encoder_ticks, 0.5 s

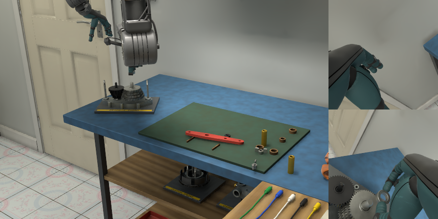R joints -10 18 -62 111 -11 -55 19, 215 81 941, 0 0 -100, 67 74 0, 11, tips 18 28 107, 18 62 108, 6 45 63, -10 42 56. L joints -10 104 -56 120 -26 -29 130, 299 492 1012, 1 1 -100, -99 -17 -1, 96, tips 15 12 123, 21 -106 124, 4 -106 125, -13 -107 122. Torso joints 603. Base. Camera -648 -1366 1473, 53 76 -38, 81 -59 -5
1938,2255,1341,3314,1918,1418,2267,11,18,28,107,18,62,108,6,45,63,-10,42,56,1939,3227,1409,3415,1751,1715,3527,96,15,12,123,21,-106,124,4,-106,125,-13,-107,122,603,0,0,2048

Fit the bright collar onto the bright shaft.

1929,2232,1343,3234,1881,1481,2295,0,17,30,105,19,57,106,6,45,63,-10,42,56,1940,3227,1409,3414,1750,1715,3528,96,15,12,123,21,-106,124,4,-106,125,-13,-107,122,603,0,0,2048
